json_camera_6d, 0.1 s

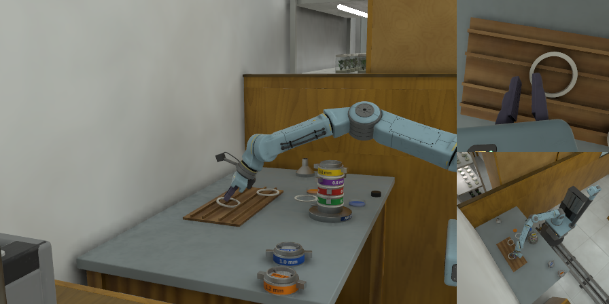R -1 138 1645, -56 78 26, 8 -26 96, 18. Base. Camera 505, -2 -98 -19
{"arm": {"position": [-0.001, 0.138, 1.645], "rotation": [-0.822, -0.563, -0.087, 0.077, -0.260, 0.963], "gripper": 0.018}, "base": [0.000, 0.000, 0.000]}

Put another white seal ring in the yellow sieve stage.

{"arm": {"position": [0.001, 0.150, 1.647], "rotation": [-0.820, -0.565, -0.087, 0.077, -0.260, 0.963], "gripper": 0.018}, "base": [0.000, 0.000, 0.000]}
